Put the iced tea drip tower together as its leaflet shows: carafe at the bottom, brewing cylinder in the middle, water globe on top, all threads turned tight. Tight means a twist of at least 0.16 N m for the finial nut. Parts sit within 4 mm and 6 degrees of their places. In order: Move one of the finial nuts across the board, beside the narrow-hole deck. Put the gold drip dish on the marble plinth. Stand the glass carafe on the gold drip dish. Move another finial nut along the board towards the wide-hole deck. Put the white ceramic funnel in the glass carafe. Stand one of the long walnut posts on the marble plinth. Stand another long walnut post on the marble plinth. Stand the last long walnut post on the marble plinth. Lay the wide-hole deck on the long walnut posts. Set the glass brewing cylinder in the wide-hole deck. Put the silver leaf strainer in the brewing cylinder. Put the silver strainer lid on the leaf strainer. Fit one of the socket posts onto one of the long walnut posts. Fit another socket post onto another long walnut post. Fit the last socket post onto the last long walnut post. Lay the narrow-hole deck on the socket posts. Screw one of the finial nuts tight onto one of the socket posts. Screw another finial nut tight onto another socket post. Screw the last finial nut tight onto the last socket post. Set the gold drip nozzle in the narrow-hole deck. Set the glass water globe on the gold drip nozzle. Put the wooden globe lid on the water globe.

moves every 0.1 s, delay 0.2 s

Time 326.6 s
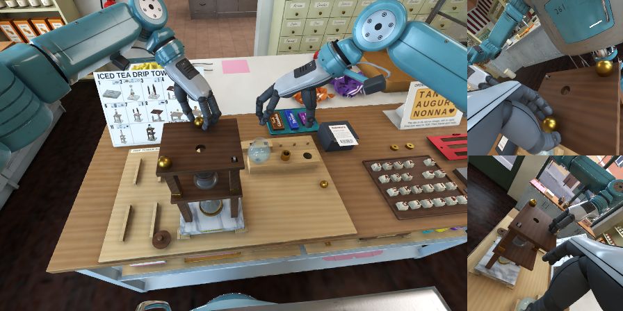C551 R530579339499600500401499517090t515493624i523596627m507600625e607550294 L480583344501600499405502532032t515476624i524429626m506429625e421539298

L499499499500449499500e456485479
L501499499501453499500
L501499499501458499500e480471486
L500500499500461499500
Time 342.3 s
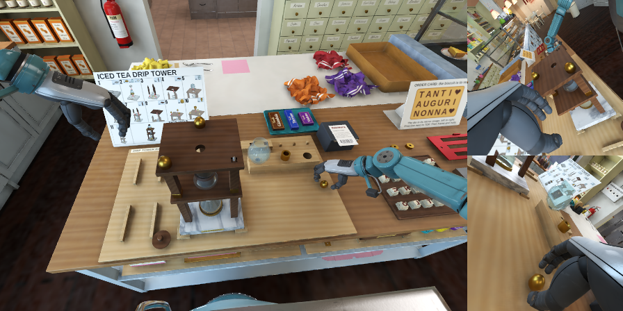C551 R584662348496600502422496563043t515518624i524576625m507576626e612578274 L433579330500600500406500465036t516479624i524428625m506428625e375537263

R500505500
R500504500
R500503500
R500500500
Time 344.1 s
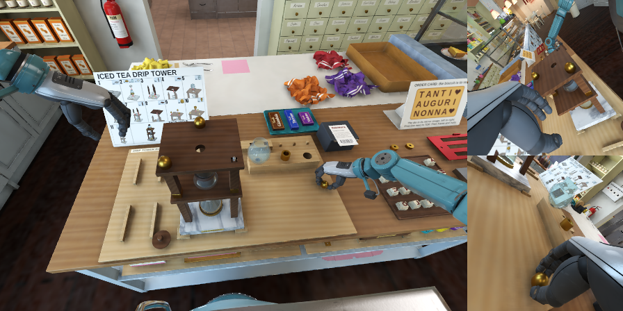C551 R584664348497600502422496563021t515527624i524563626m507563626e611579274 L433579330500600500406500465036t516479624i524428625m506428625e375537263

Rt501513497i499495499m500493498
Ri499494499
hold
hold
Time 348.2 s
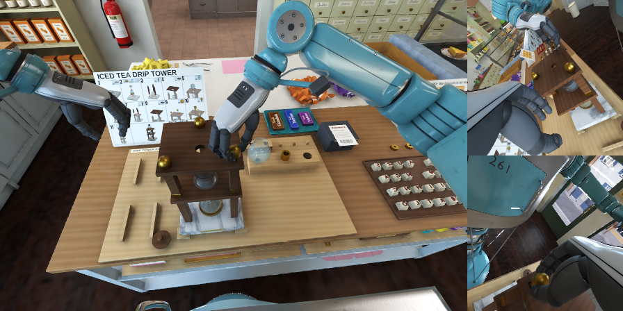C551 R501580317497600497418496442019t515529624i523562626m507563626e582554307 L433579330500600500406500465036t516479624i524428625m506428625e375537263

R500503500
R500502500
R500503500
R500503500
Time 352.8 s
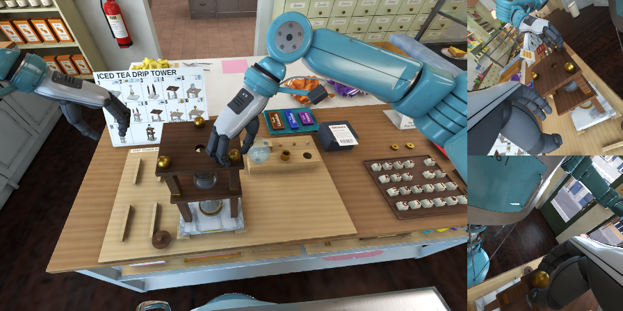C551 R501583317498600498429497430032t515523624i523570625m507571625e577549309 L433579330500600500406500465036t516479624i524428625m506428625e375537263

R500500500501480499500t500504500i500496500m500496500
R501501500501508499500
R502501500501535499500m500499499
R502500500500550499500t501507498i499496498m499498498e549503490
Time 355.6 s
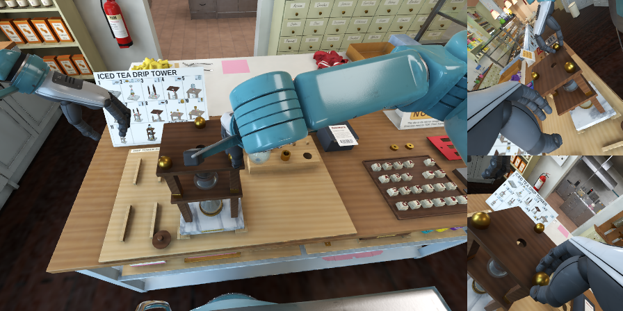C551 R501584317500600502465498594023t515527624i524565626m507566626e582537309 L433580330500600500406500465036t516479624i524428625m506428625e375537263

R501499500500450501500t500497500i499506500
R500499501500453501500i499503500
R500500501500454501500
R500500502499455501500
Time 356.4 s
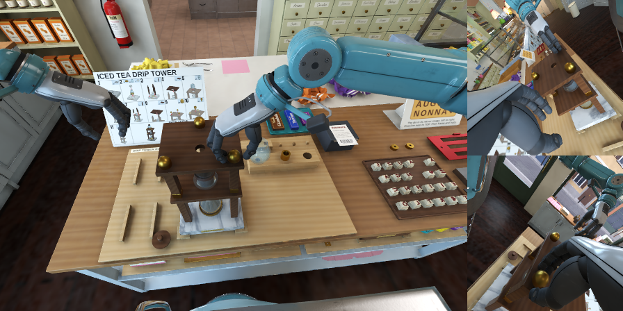C551 R501583317498600499403498478032t515523624i523571626m507571626e593542305 L433579330500600500406500465036t516479624i524428625m506428625e375537263

R499500500500446500500t500505500i500494500m500495500
R499500500500446500500t500506500m500494500
R499500500500454500500i500494500m500494500e453495509
R500500500501474499500t500503499i500497499m500498499
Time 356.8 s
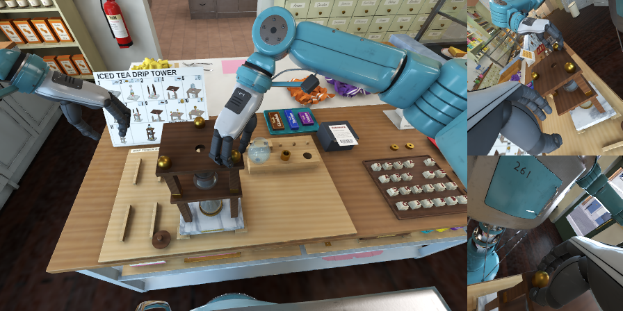C551 R501583317498600497455496411023t515528625i524566626m507566626e574545310 L433579330500600500406500465036t516479624i524428625m506428625e375537263

R501500500501499499500t500508498i500495498m499497498
R501501500501527499500t501512497i499494498m499495498
R501500500501546499500t501513496i499494498
R502500499500553500500t502512497i499494499e550499488
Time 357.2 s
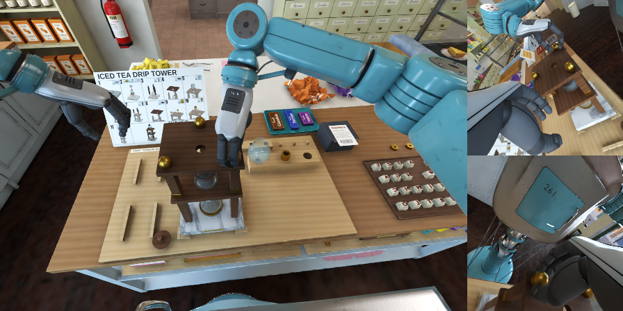C551 R501584317499600498452498412019t514530624i524564625m506564624e572545311 L433580330500600500406500465036t516479624i524428625m506428625e375537263

R501500499500555500500t503511497i499493498
R501500499500554500500m500495498
R501500499500552501500
R500500499500549501500
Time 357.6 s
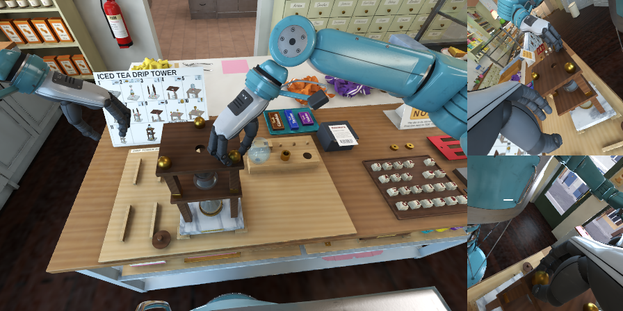C551 R501584317499600500402499481018t514531624i524564625m506563625e591543305 L433579330500600500406500465036t516479624i524428625m506428625e375537263

R500500498500546501500
R500500498500546500500
R500500499500547500500
R499500499501549500500
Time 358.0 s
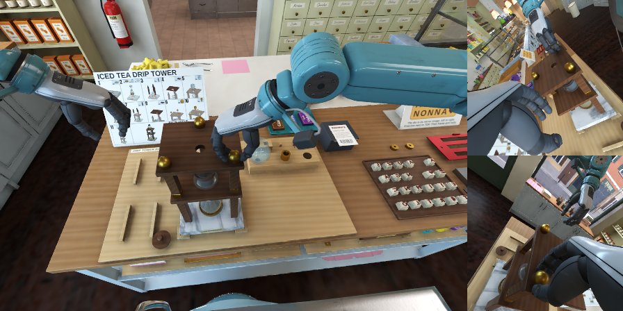C551 R501584317499600500408499540018t514531624i524564625m506563624e597538303 L433580330500600500406500465036t516479624i524428625m506428625e375537263

R499499499501552500500
R498499500501554500500
R498499500501555500500e446494517
R499499500501543500500t502505499i499496500m500498500e453485510
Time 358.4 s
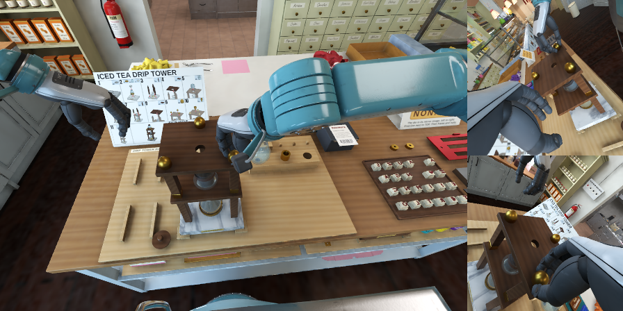C551 R501584317499600501460499592018t514531624i524564625m506563624e584538308 L433579330500600500406500465036t516479624i524428625m506428625e375537263

R499499500502521500500t500501500i500501500m500499500
R500499500501494500500t500499500m500501500
R501500500500467500500t500499500i500502500m500502500
R501500500500452500500t500498500i500502500m500502500e549499486
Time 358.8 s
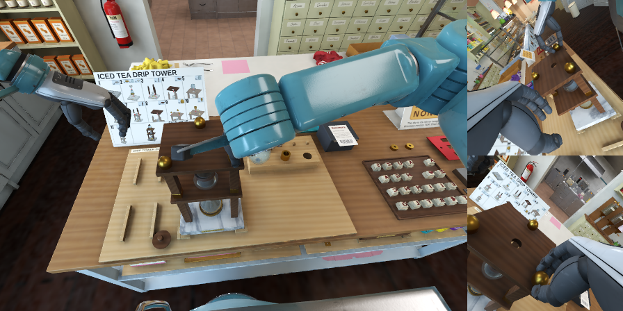C551 R501584317500600502491498600021t514529624i524566625m506564625e574534311 L433580330500600500406500465036t516479624i524428625m506428625e375537263

R501500500500447500500t500498500i500503500m500503500
R501499500500447501500t500497500i500503500m500503500
R501500500500451501500i500502500e529498486
R500499501500454501500
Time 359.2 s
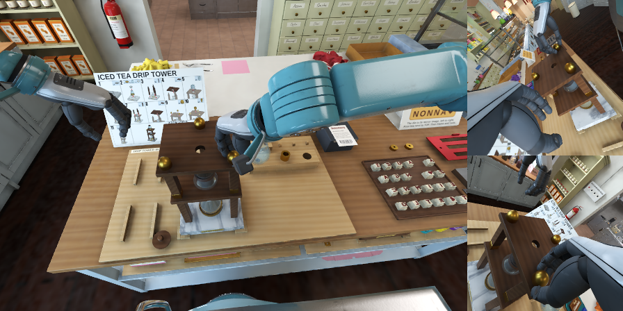C551 R501584317499600501420499561027t514526624i524569625m506568625e593535305 L433580330500600500406500465036t516479624i524428625m506428625e375537263

R500499502500456501500t501498500m500501500
R499499502500457501500
R500500502500454501500e485526508
R499500501499450500500m500501500
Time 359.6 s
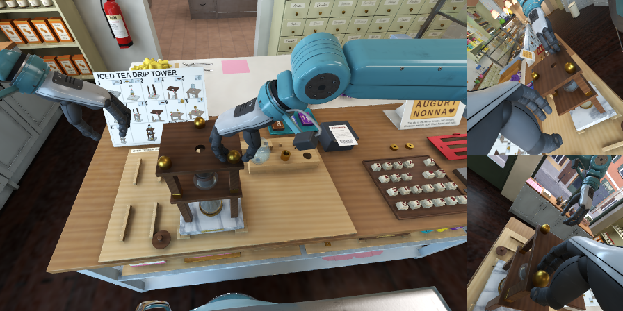C551 R501584317498600500400498509030t514525624i524570625m506569625e597535303 L433580330500600500406500465036t516479624i524428625m506428625e375537263

R500501500499447500500
R499500500500445500500i500499500m501500500
R499500500501445500500t500504500i500495500m501495500
R499500500501446500500i500495500m500495500
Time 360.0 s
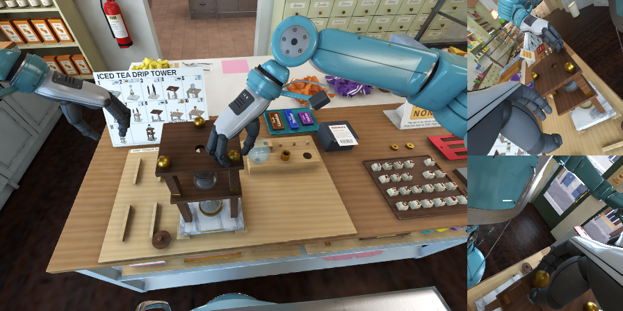C551 R501584317498600498422497437030t515524624i524569625m506570625e583544308 L433579330500600500406500465036t516479624i524428625m506428625e375537263

R499500500500459499500t500504500i500495500m500495500
R500500500500480499500t500499500i500499500m499500500
R501500500501508499500t501503499i499498499m500499499e508497499
R502500500501535499500t501508498i499496498m500497498
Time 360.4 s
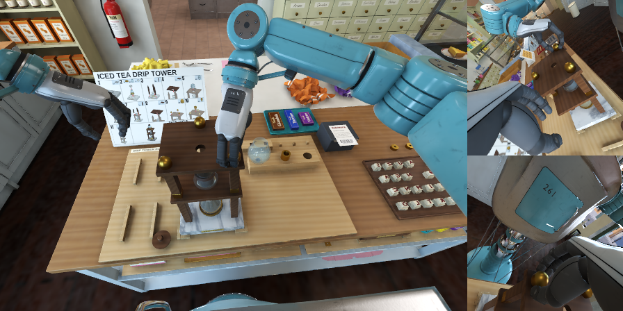C551 R501583317498600497468496405023t515527624i524565626m506565625e568545311 L433579330500600500406500465036t516479624i524428625m506428625e375537263

R502500500501550499500t501512497i499494498m500495498
R501500500500554500500e550497487
R500500500500554500500i499494499m500495499
R500500500500553500500
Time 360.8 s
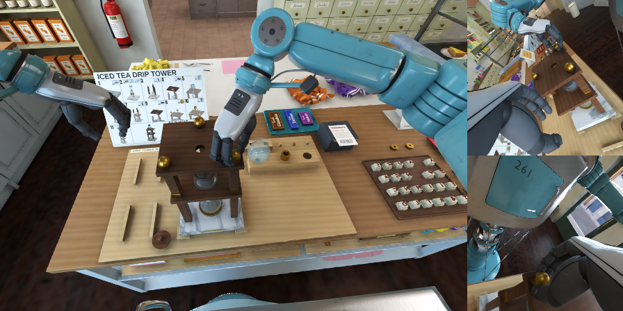C551 R501584317499600499419498442019t514530623i524564625m506564624e584544308 L433580330500600500406500465036t516479624i524428625m506428625e375537263

R501500499500551501500
R501500499500547501500m500495498
R500500499500544501500
R500500499500544500500
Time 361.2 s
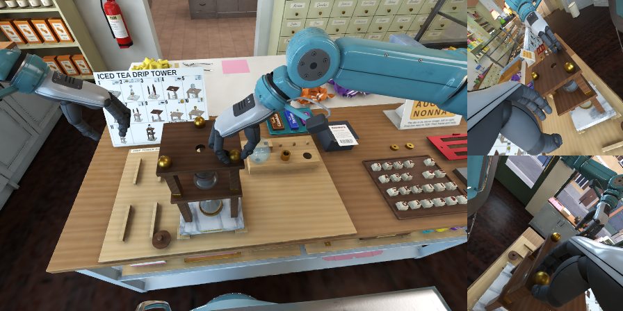C551 R501584317498600500402498519019t514530624i524564625m506564625e597539303 L433579330500600500406500465036t516479624i524428625m506428625e375537263

R500500499500546500500
R499500499501549500500
R499500499501552500500
R499500500501554500500
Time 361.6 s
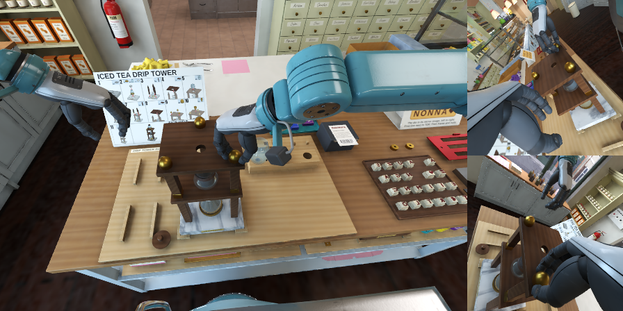C551 R501584317499600501429498571019t514530624i524564625m507564625e593537305 L433579330500600500406500465036t516479624i524428625m506428625e375537263

R499500500500554500500e446496516
R499499499501541500500t503510497
R500499499501520499500e476493504
hold
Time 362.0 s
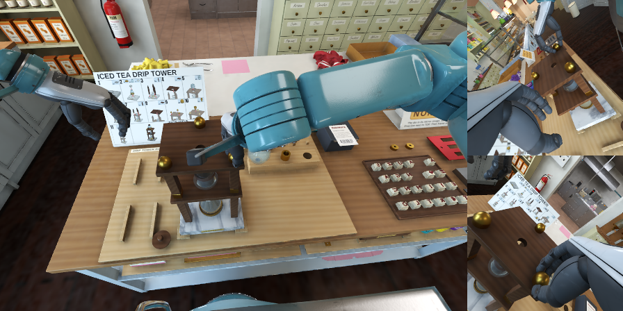C551 R501584317499600502493498600019t514530624i524564625m507564625e574536311 L433579330500600500406500465036t516479624i524428625m506428625e375537263

Rt502508499i499495499m499496499
Rt501507499
Rt501503499i499498499m500498499
R500500500500499500500t500500499i500500499m501500500e502495500
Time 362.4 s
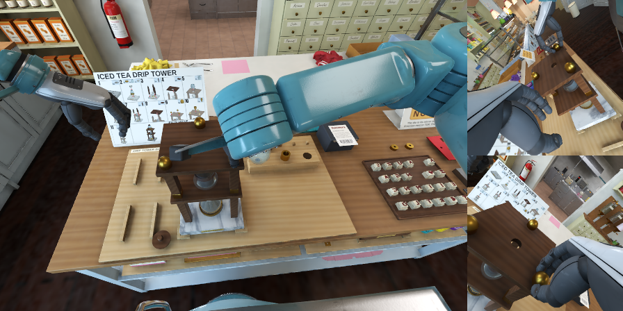C551 R501584317500600502498498600019t515530624i524564625m506564625e572535311 L433580330500600500406500465036t516479624i524428625m506428625e375537263

R500500500500485500500t500499500i500501500m501501500e516493497
R501500500500464500500t500499500i500502500m500502500
R502500500500451500500t500498500i500502500m500503500
R502500500500447501500t500497500i500503500m500503500e550503482
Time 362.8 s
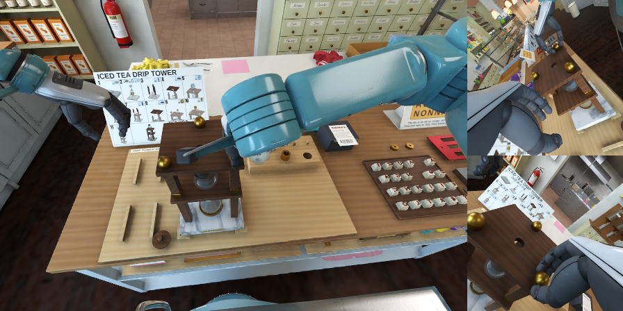C551 R501584317500600502464498593023t515528624i524566625m506566625e579533309 L433580330500600500406500465036t516479624i524428625m506428625e375537263

R501499501500448501500t500498500
R500499501499452501500
R500500501499455501500
R500500502500456501500t500499500i500502500m500501500
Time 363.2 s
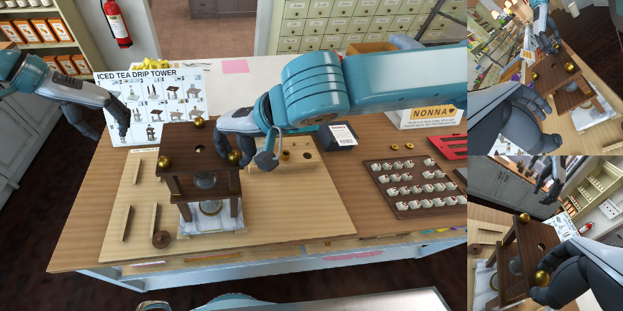C551 R501584317499600501415499552028t515526624i524568625m507569625e596534303 L433579330500600500406500465036t516479624i524428625m506428625e375537263

R500499502500457501500t500498500
R500500502500454501500m500501500
R499500501500449500500
R499500500500446500500
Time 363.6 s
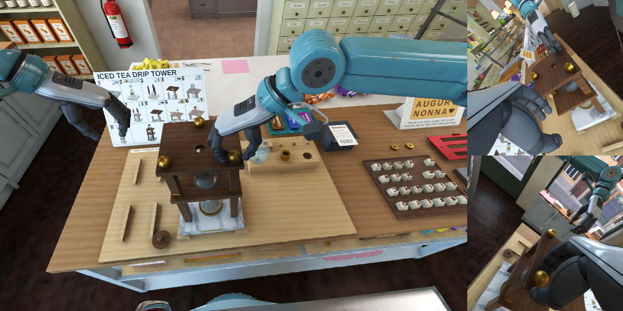C551 R501584317498600500401498490030t515524624i524570625m507570625e595538304 L433579330500600500406500465036t516479624i524428625m506428625e375537263

R499500500500446500500t500500501i500499500m500499500
R499500500500446500500t500504501i500495500m500495500
R499500500500446500500
R499500500500461499500t500505500i500495500m500495500
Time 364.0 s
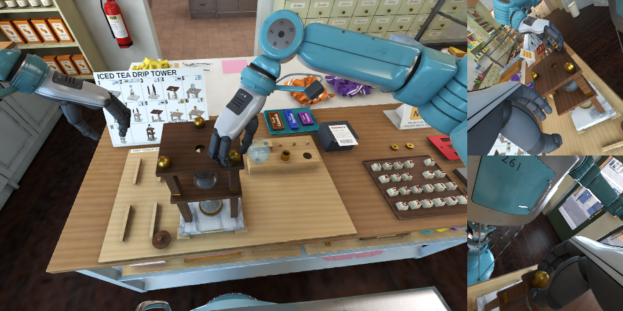C551 R501583317498600498437497422029t515525625i524569625m507568625e578543310 L433579330500600500406500465036t516479624i524428625m506428625e375537263

R500500500501483499500t500503499i499500500m500500499
R501501500501511499500t500508498i499497499m500497499e511496499
R502501500501536499500t501512496i499494498m500495498
R502500500500550499500t501512496
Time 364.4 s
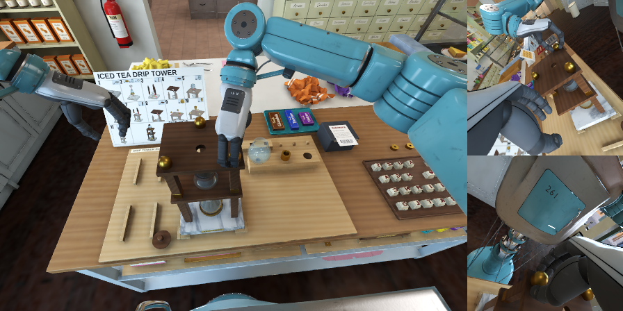C551 R501584317498600498461497408022t515529624i523566625m507565625e570543311 L433579330500600500406500465036t516479624i524428625m506428625e375537263

R501500499500554500500t502511497m499494498
R501500499500554500500e544491485
R501500499500552500500
R500500499500548501500
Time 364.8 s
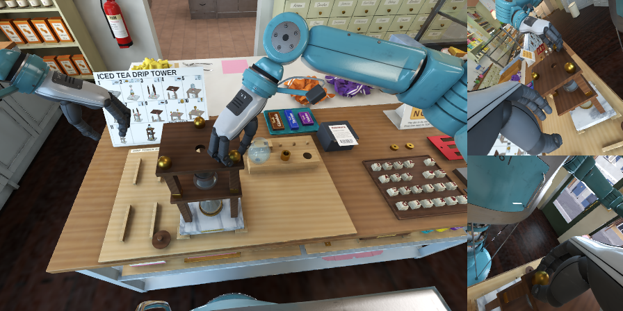C551 R501584317499600499408499460019t514530624i524564625m506565625e589542306 L433579330500600500406500465036t516479624i524428625m506428625e375537263

R500500499500545501500
R500500498500544500500
R500500498500544500500
R500500499500545500500
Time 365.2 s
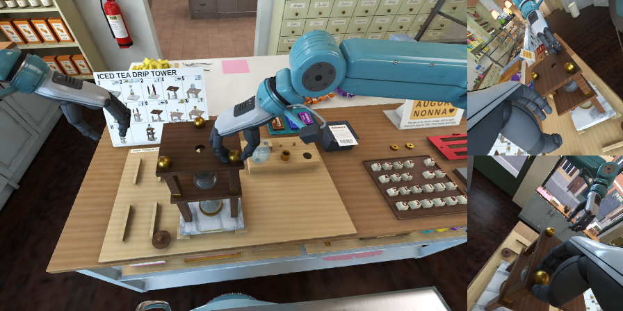C551 R501584317499600500404499527019t514530624i524564625m506564625e597536302 L433579330500600500406500465036t516479624i524428625m506428625e375537263

R499500499500548500500
R499500500501552500500
R499500500501554500500
R498499500501554500500t502510498e443496516
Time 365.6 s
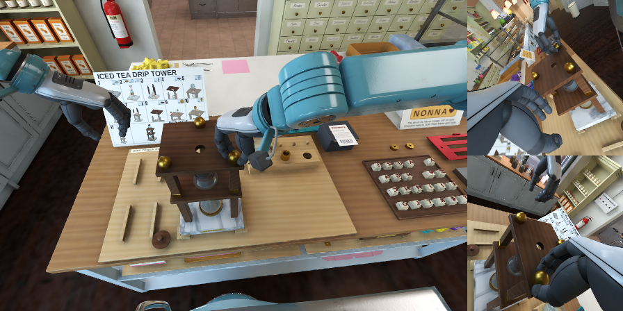C551 R501584317499600501453498588019t514530624i524564625m506564625e589534306 L433579330500600500406500465036t516479624i524428625m506428625e375537263

R499499500501540499500t501505499i500498499m500497499e455491510
R499499500501518499500t500500499i500501500m500501500
R500500500501491499500t500499500
R501500500500466500500t501499500i500502500m500502500
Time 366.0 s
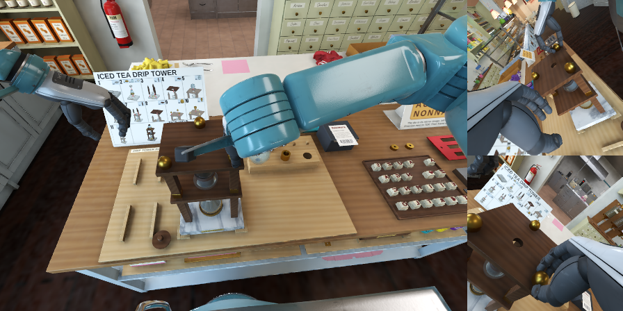C551 R501584317499600502495498600021t514529624i524565625m506565625e573532311 L433580330500600500406500465036t516479624i524428625m506428625e375537263

R502500500500451500500t501498500i500502500m500502500e552503486
R502500500500446500500t500497500i500503500m500503500
R501499501500448500500t500498500m500502500e540501483
R500499501500452501500i500501500e528494486
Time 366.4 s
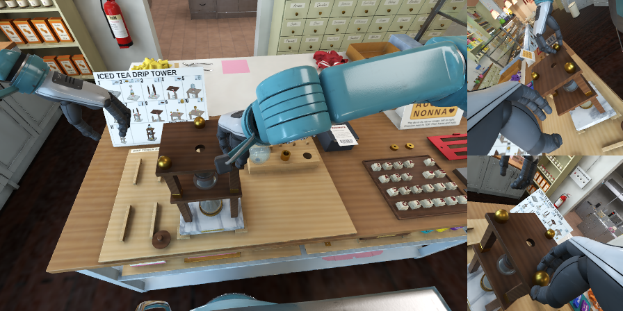C551 R501584316499600501432499573027t514526624i524568625m506568625e590533306 L433579330500600500406500465036t516479624i524428625m506428625e375537263

R500500501500456501500t500499500
R500500501500458501500t500498500m500501500
R500499502500458501500i500501500
R500499502500456500500m501501500e489527507
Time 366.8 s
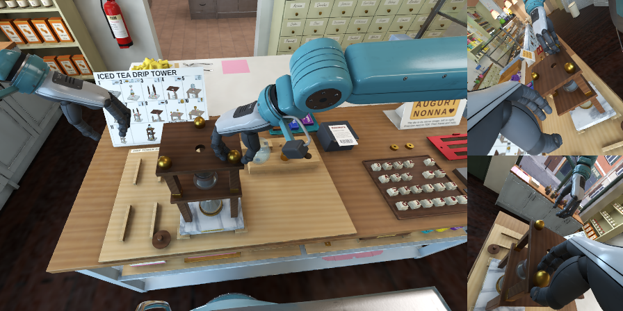C551 R501584317498600501401498517029t514525624i524569625m506569625e597532302 L433579330500600500406500465036t516479624i524428625m506428625e375537263

R499500501500451500500t501499501
R499501500499447500500
R499500501500446500500
R499500500500445500500t500505500i500497501m500496501
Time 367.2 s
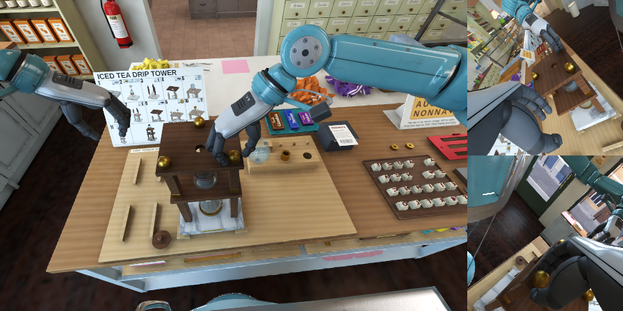C551 R501584317498600499410498456031t515524624i524570625m507570625e588542306 L433579330500600500406500465036t516479624i524428625m506428625e375537263

R499500500500445500500t500506500
R499500500500457499500t500506500i500496500m500495500
R500500500501478499500t500502499m500498499
R501501500501505499500t500506498i499497499m500497499e505496500
